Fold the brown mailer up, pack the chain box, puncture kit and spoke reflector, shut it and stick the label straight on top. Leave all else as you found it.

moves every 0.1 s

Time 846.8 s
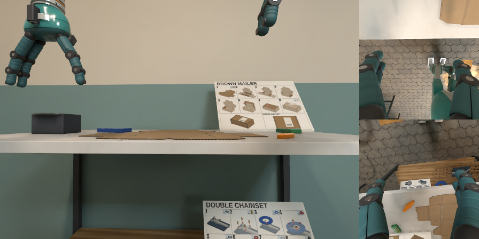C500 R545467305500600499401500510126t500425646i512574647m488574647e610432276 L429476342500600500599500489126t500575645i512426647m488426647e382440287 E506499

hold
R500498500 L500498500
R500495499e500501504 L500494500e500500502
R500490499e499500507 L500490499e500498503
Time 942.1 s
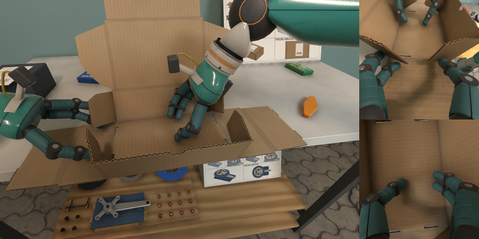C540 R497561321451587500486493599051t500465645i512533646m488534646e589503283 L457557311584553515518500402084t500545648i512430647m488457648e393524229 E492539

L507500502t500496498i500509503m500505499
Rt500495502 L505500502t500495499i500510502m500505499
Lt500493499i500512502m500506499
Lt500492499i500513501m500506499
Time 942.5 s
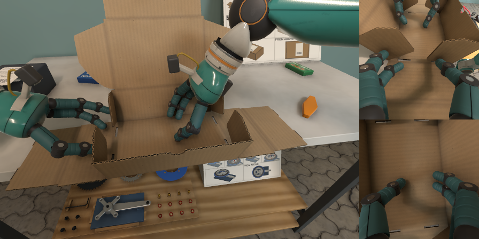C540 R497561321451587500486493599051t500465646i512533646m488534647e589503283 L459556311584553515518500402072t500539646i512437649m488463646e393525229 E492539

Lt500489498i500515500m500505499
Lt500495499i500511499m500501500
Rt500495501 L508501502t500500499i500508499m500498501
L517501504t500508501i500505499m500493501
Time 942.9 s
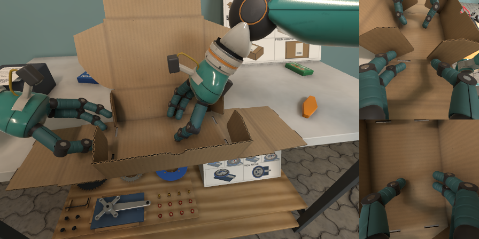C540 R497561321451587500486493599051t500466646i512533646m488534647e589503283 L460556311584553515518500402056t500531644i512450648m488466646e394525230 E492539

L524502505t500513501i500505498m500490500
L526503505t500509501i500508498m500495500
L521504504t500515500i500498499m500490500
Rm500502500 L514503503t500523499i500485499m500483500
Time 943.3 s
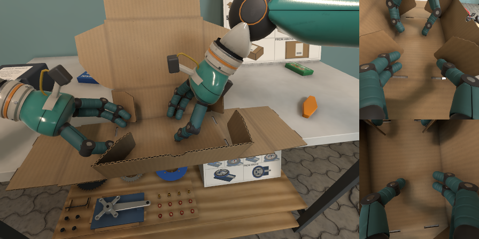C540 R496561321451587500487492599051t500465645i512533646m488534647e589503283 L470557312584553515517500402069t500544645i512457646m488458647e398527233 E492539

L509502502t500527498i500476499m500480500
L507502501t500524497m500484499
L506502501t500518497i500493500m500487499
L506502501t500510498i500501501m500490499
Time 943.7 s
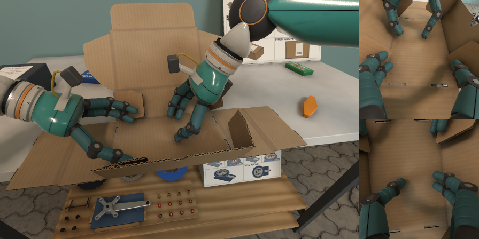C540 R496561321451587500486493599051t500466645i512533646m488534646e589503283 L474558313584553515518500402117t500572644i512435646m488440647e400527234 E492539

L505503501t500504499m500492499
L505503500t500499500
Rt500496502 L504503500t500497501m500495499
L504503500t500488503i500503501m500503501
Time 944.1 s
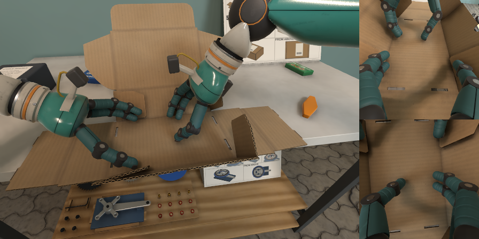C540 R497561321451587500486493599051t500465645i512533646m488534646e589503283 L475558313584553514517499402120t500573643i512437647m488434647e401528234 E492539

Rm500502501 Lt500482504i500508501m500509502
Lt500477503i500513501m500515502
Lt500482502m500512502
Lm500507501
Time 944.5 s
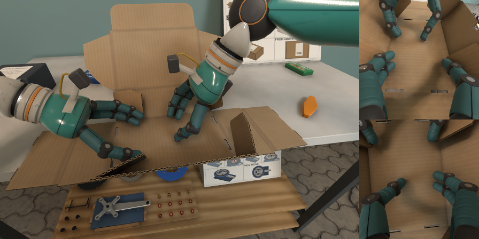C540 R496561321451587500486493599051t500466646i512533646m488534647e589503283 L476559313584553515517500402089t500552647i512447648m488445648e401528234 E492539

Rt500495501 Lt500501500i500499501m500501500
Lt500507499i500495500m500497499
Lt500510499i500493500m500494499
Lt500505499i500501499m500500499
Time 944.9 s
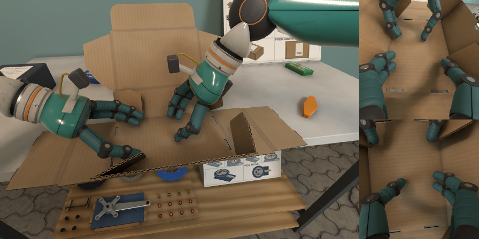C540 R496561321451587500486493599051t500465645i512533646m488534647e589503283 L476559313584553515517500402088t500552647i512447648m488446648e401528234 E492539

L494499500t500493499i500507499m500506499
L485497498t500485498i500513499m500512499
L476496496t500483498i500512499m500512499
L471496494t500486498i500511499m500511499
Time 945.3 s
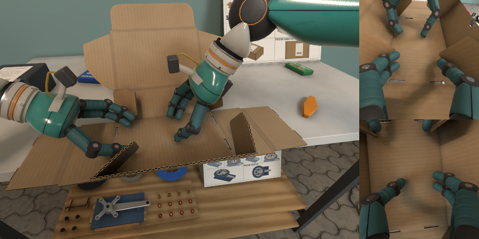C540 R496561321451587500487492599051t500465645i512533646m488534647e589503283 L470557311584553515518500402065t500540646i512458647m488456647e398527232 E492539

L468497494t500489499i500510499m500510499
L468499495t500492499i500509499m500511499
L473500496t500506501i500499500m500502500e486493492
L480501497t500512501i500492500m500494500
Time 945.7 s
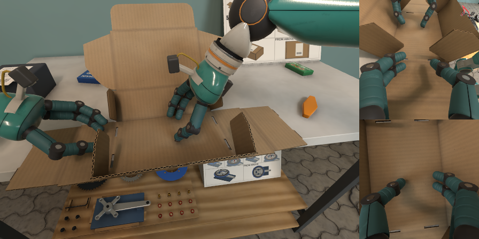C540 R496561321451587500487492599051t500465645i512533646m488534647e589503283 L459556309584553515518500402045t500529644i512468646m488467646e391524227 E492539

L488501499
Lm500494500
hold
Rm500502500
